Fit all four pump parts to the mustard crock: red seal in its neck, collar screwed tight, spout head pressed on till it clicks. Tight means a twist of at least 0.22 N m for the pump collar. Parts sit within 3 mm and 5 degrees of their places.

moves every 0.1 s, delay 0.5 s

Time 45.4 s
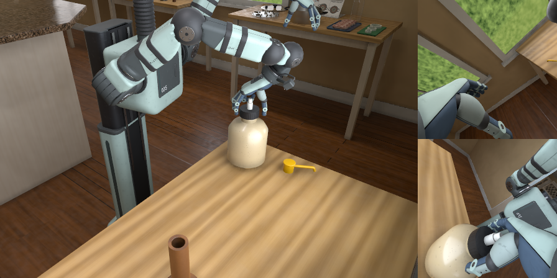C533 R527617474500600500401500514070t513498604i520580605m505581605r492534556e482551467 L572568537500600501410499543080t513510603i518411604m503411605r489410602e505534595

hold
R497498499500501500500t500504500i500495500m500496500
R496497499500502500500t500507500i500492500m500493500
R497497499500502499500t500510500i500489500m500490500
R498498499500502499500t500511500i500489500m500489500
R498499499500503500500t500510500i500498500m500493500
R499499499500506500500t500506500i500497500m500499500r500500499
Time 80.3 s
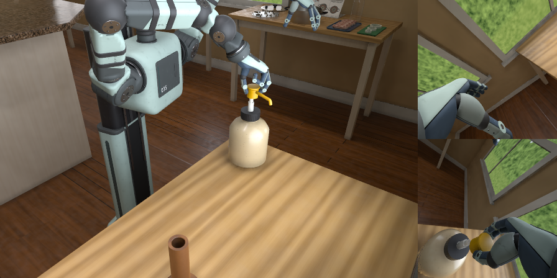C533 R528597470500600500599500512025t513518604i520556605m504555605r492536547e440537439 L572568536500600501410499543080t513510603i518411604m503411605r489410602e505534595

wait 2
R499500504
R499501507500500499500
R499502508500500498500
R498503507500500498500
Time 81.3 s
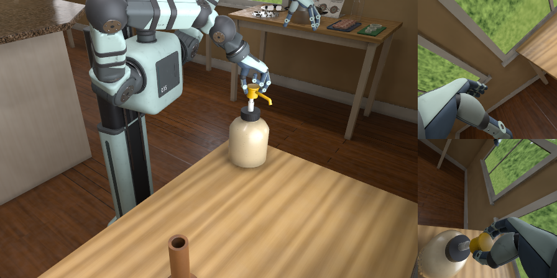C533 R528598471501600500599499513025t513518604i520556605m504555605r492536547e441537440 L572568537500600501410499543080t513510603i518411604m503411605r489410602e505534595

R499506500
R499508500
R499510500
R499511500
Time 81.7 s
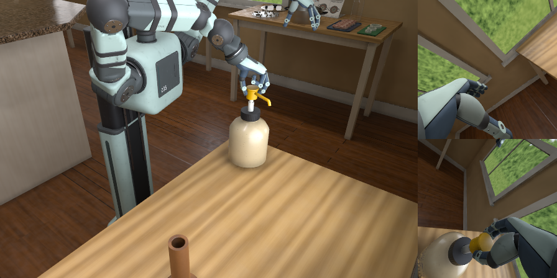C533 R528600473503600500599497513025t513518604i520556605m504555605r492536547e441537439 L572568537500600501410499543080t513510603i518411604m503411605r489410602e505534595

R499512500
R500512499
hold
hold
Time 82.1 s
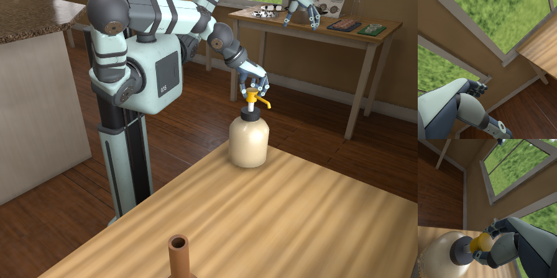C533 R528602473503600500599497513025t513518604i520556605m504555605r492536547e442537439 L572568537500600501410499543080t513510603i518411604m503411605r489410602e505534595

hold
R499505499
R499501500
R499499500
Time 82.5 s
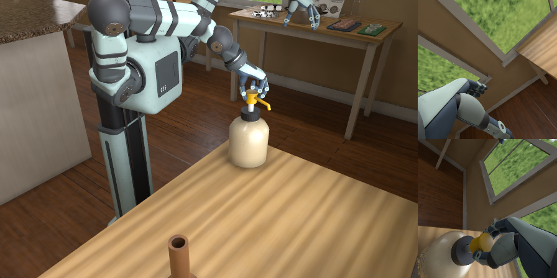C533 R528604473504600500599496513025t512518604i520556605m504554604r492536547e443538439 L572568537500600501410500543080t513510603i518411604m503411605r489410602e506534595

R499497500
R499497500
hold
hold
R499498500500501500500t501511498i499495499m500496498
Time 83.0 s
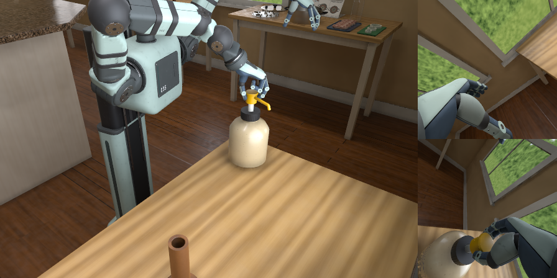C533 R528603473503600500599497513025t512518604i520556605m504554605r492536547e442538439 L572568537500600501410499543080t513510603i518411604m503411605r489410602e506534595

R499498500500502500500t500499500i500499500m500499500
Ri500501500m500501500
hold
Rt500500499i500501500m500501500
R499498500i500501500m500501500
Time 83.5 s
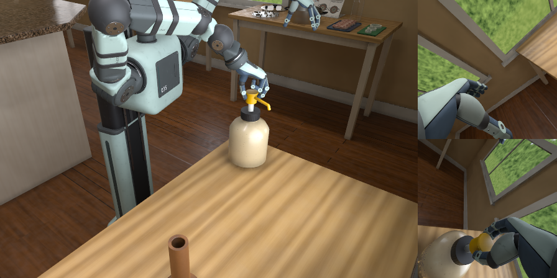C533 R528603473502600500599498512025t513518604i520556605m504555605r492536547e442537439 L572568537500600501410499543080t513510603i518411604m503411605r489410602e505534595

R499494500t500496500i500505500m500505500
R498488500500500501500t500492500i500509500m500511500r500499504
R497477499t501488500i500512500m501514500r500498505
R494468496500500502500t500489500i500513500m501514500r500498507
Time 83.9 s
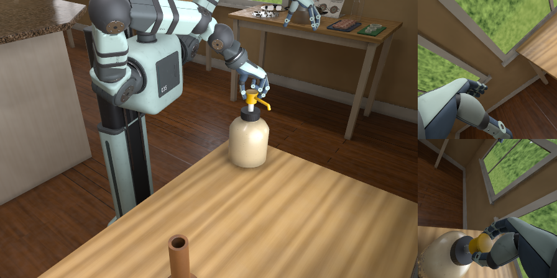C533 R528603473502600500599498511029t512515604i520558605m504556605r492536547e442537440 L572568537500600501410499543080t513510603i518411604m503411605r489410602e505534595

R483467484t500494500e482502492
R472471473500499500500t500499500r500500503e476512476
R469480468r500500502e476518471
R471488470500499500500e480519475
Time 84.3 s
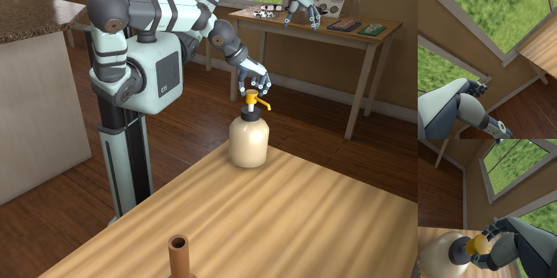C533 R528597473502600500599498511045t512508604i520566605m505566605r492535550e440536441 L572568537500600501410499543080t513510603i518411604m503411605r489410602e505534595

R479493478e487515482
R487496488e493509490
R494498496e498504496
hold
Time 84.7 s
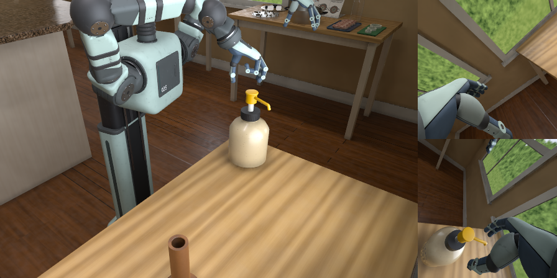C533 R520586465501600500599499512059t512503604i520574605m505574605r492534554e433537436 L572568537500600501410499543080t513510603i518411604m503411605r489410602e505534595

hold
R499500500
hold
hold
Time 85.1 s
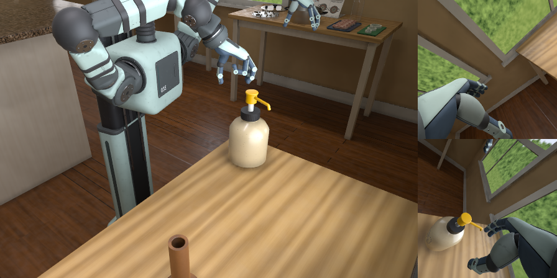C533 R513584457501600500599499512058t513503604i520575605m505574605r492534555e426544428 L572568536500600501410499543080t513510603i518411604m503411605r489410602e505534595

hold
hold
hold
hold
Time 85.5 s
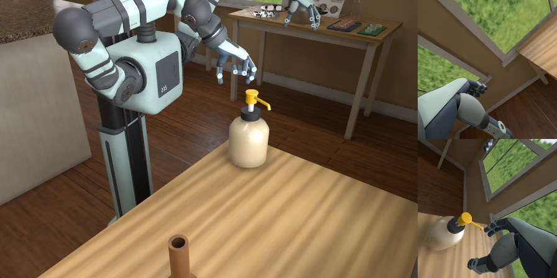C533 R513584457500600500599500512058t513503604i520575605m505574605r492534555e426544428 L572568536500600501410499543080t513510603i518411604m503411605r489410602e505534595

hold
hold
hold
hold
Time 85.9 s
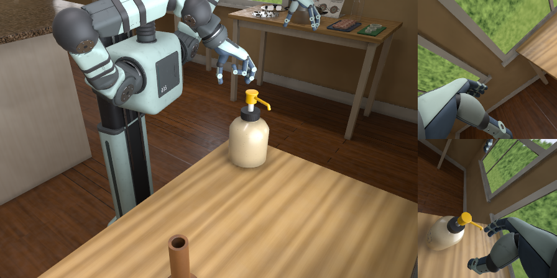C533 R513584457500600500599500512058t513503604i520575605m505574605r492534555e426544428 L572568536500600501410499543080t513510603i518411604m503411605r489410602e505534595

hold
hold
hold
hold
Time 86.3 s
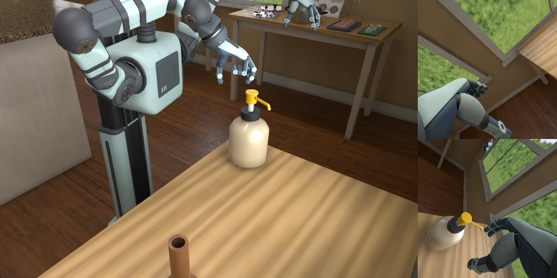C533 R513584457500600500599500512058t513503604i520575605m505574605r492534555e426544428 L572568536500600501410499543080t513510603i518411604m503411605r489410602e505534595

done
